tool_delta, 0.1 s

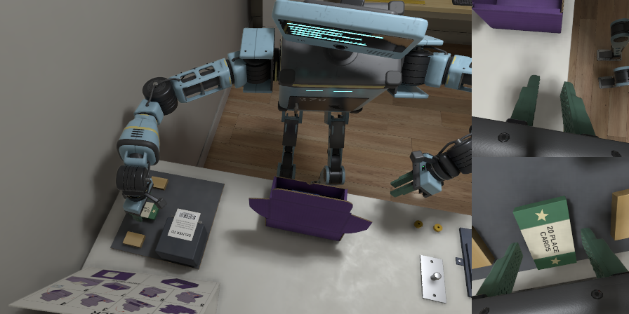R -374 943 440, -17 98 4, -24 -1 -97, 70. L 405 864 439, -54 84 4, 33 17 93, 26. Base. Camera 1812, -6 83 55, 100 7 0

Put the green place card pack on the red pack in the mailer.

R502500510 L500500500 B500500500
